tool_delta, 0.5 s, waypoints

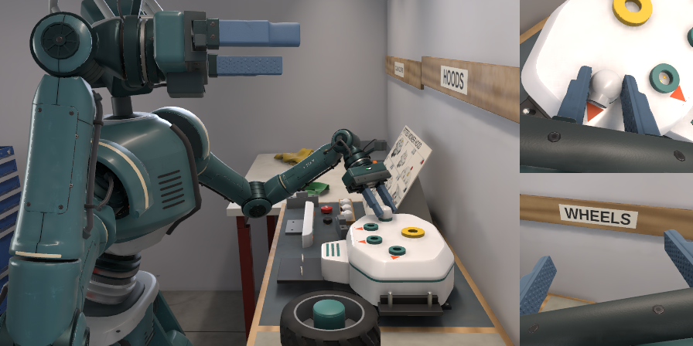R 19 5 529, 99 7 9, 11 -25 -96, 110. L 278 401 1153, 33 70 -63, -88 -1 -47, 31. Base. Camera 550, -2 24 97, 100 7 0

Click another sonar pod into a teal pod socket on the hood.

R499500498500500500500 L507501491501502500516 B500500500
